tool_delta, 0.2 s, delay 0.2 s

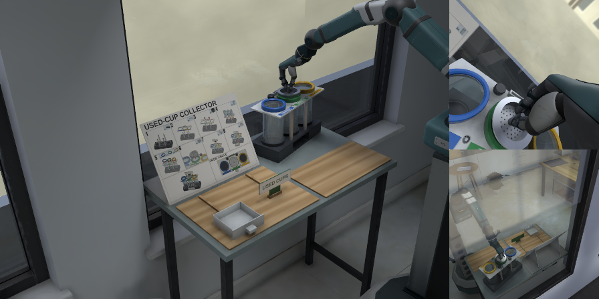R 229 820 1921, 2 100 -2, -69 3 73, 5, tips 15 34 124, 21 53 125, 4 54 125. Base. Camera 1077, -1 50 87, 100 3 0

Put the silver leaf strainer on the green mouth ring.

R500497509495500500495t499510497i500496499m500493496 B500500500
